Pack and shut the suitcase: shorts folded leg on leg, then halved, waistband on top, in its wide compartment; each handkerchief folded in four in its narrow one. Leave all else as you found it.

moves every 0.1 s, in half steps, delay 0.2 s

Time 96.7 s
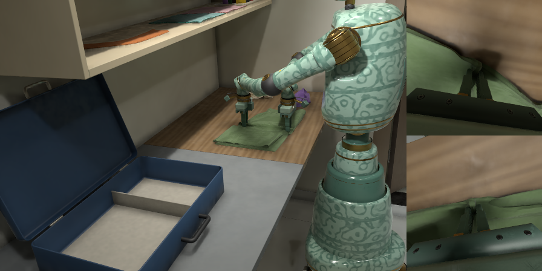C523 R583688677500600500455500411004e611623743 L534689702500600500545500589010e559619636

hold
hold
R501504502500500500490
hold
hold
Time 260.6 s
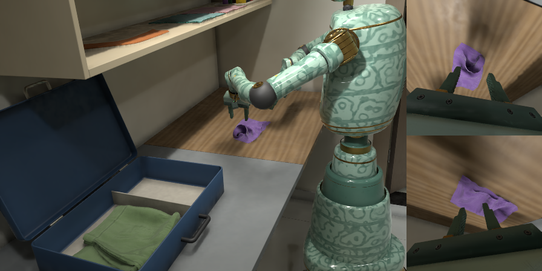C523 R562663695453587511518522404036e620618754 L524661658506593535409491540060e541608569

R485518474489528510500 L488506512501500493500
R485518474491528509500 L486506513504500494500
R484516472491528509500 L486506513504500494500
R484518472491528509500 L488506512503500492500
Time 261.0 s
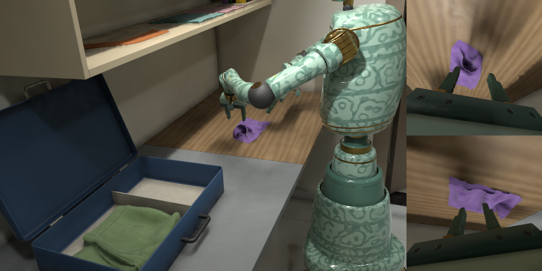C523 R558667689449585515493514401036e618624747 L521663661512592537409496540060e540609573

R485518474491528509500e490524460 L486506513503500492500
R485516474491530509500e492522460 L486506513502500495500
R484518472489528510500 L491504509503500496500
R484518472489528510500
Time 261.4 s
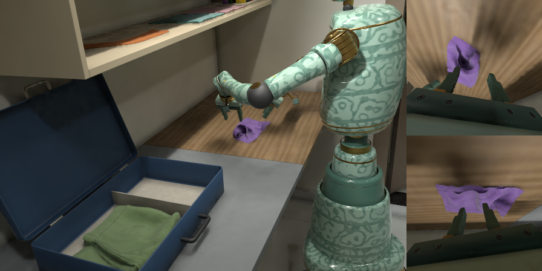C523 R555671683448583520471506404036e616630738 L518665664517591538409500540060e540610577

R490514478492522506500 L501500502
hold
hold
hold
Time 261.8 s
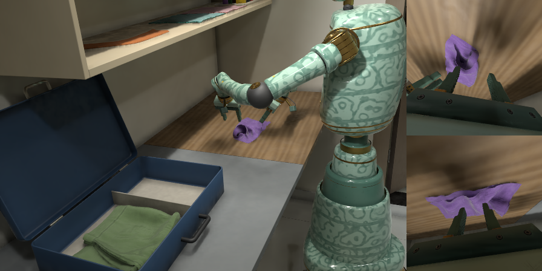C523 R553673680448582523459500409036e615634731 L518665664517590539409500540060e540610578

hold
R497506499498500496500 L500508500509502505464
R494514501497500493500 L503518501518502509500
R494516501496500491500 L504522503524502513500
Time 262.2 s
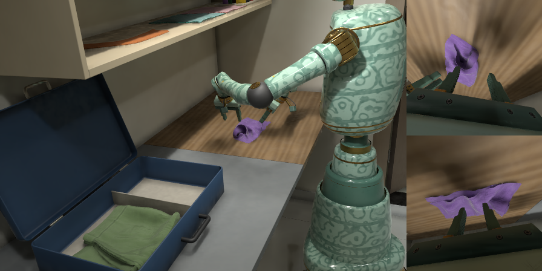C523 R553674680449583523460500408036e615634731 L518665664516590541409498541060e540611577

R495516503495500489500 L504522505524502513500
R495516503495500489500 L504520505524502513500
R495516503495500489500 L504520503526502512500
R496516502495500489500 L504520503526502512500
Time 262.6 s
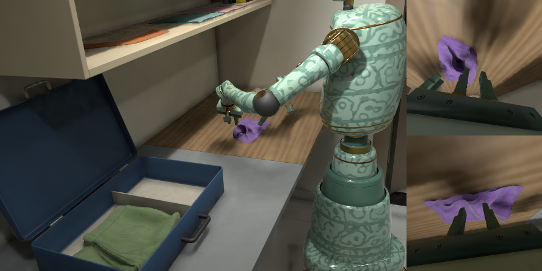C523 R551678681455587520460500409036e614633731 L518670665509582556410483541024e546617570

R495516503496500491500 L504520505523502511500
R495516503497500495500e494494501 L502520510515502508500
R498516501 L503522516
R498516501 L501522521
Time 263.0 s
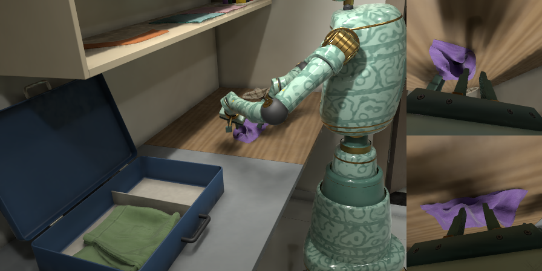C523 R550681681461590517460500408036e613632731 L519675666505573568413470539024e551623566

R498514501 L502522523
R498514501 L501520521
R501514502 L502520519
R501508502 L501512511
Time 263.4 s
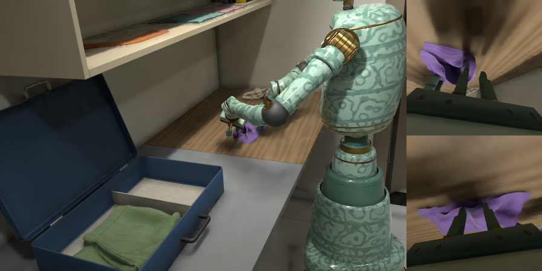C523 R549685681461590517460500408036e613632731 L519680671505573568413469539024e551626572

L502504504
R500500500
hold
hold
R502502499 L500498500500500500485
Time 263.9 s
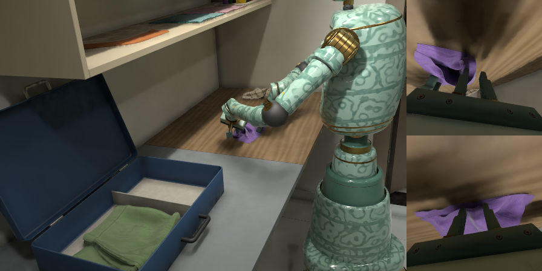C523 R549686681461590517460500408036e614633731 L520682673505573568413469539024e552627573

R504506498 L500498500500500500476
R504508498
R502506499
hold
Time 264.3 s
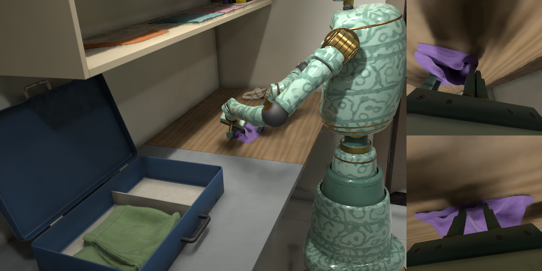C523 R549687681461590517460500408036e614633730 L519682673505573568413469539002e552627573

hold
hold
R500502500
hold
R500504500
hold
hold
R500502500
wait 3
L488500494495498498500
L478502491491498495500
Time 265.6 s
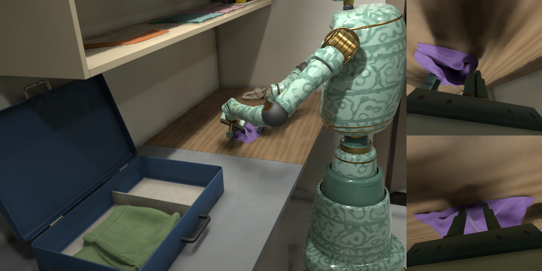C523 R549687681461590517460500408036e614633730 L519682672505573568413470539002e552627573

R500504500 L473502489490498494500
L475502490490498494500
L480504490491498495500
L483506492492498497500
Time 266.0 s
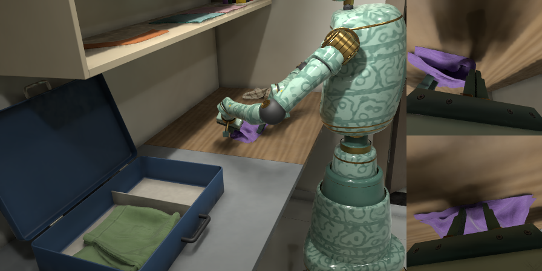C523 R549687681461590517460500408036e614633730 L514682670507577563411475539002e549625576

R500502500 L487506495494498496500
L487506495494500496500
L485506496494500496500
L487506495494498496500
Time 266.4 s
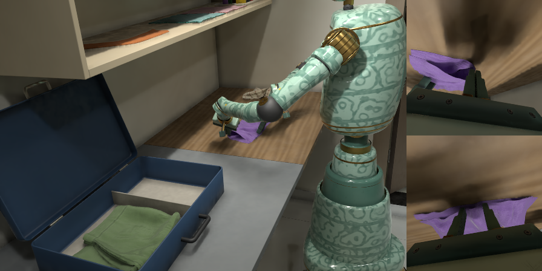C523 R549687681461590517460500408036e614633730 L511683669508580559410480539002e548624579

L494504496495498498500
R500504500 L497500499497500499500
hold
hold
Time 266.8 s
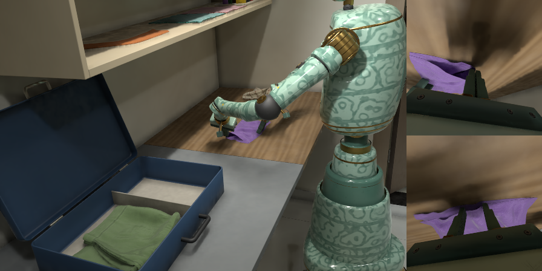C523 R549687681461590517460500408036e614633730 L509684668509582557410483539002e547623581

R500502500 L500500500500500500517
hold
hold
L498498496
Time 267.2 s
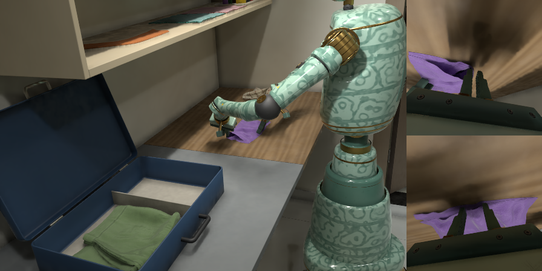C523 R549687681461590517460500408036e614633730 L509684669509582557410483540019e547623581

R500504500 L492488479
L486476465501502502506
L488470470499508503500
L492468484495516504500
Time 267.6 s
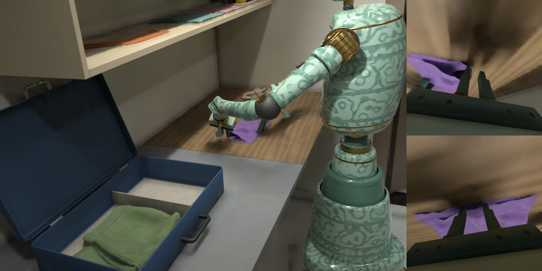C523 R549687681461590517460500408036e614633730 L508682665509582557410482540025e546622578

L496468491494520507500
L499470494493520508511
L504476503493524508500
L507484514492528511500
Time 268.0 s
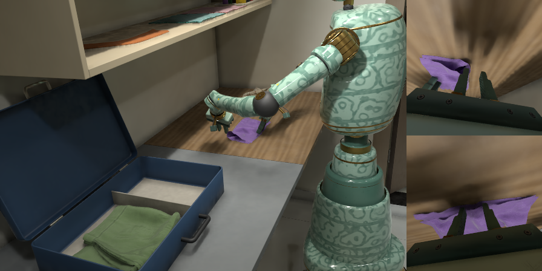C523 R549687681461590517460500408036e614633730 L506675662512584552417480552036e544618577

L510488522492528511500
L512488521492528511500
L512490521492530511500
L509488520492530511500
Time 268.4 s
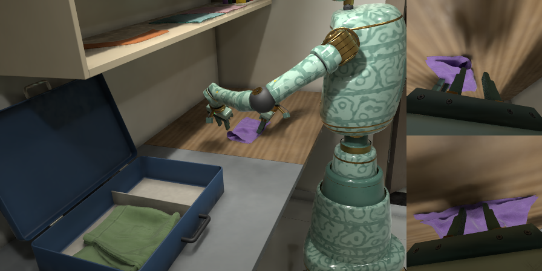C523 R549687681461590517460500408036e614633730 L508672666516588544431478569036e542615583

L509488520492528511500
L510488522492528511500
L509490520492530511500
L509488520492530511500
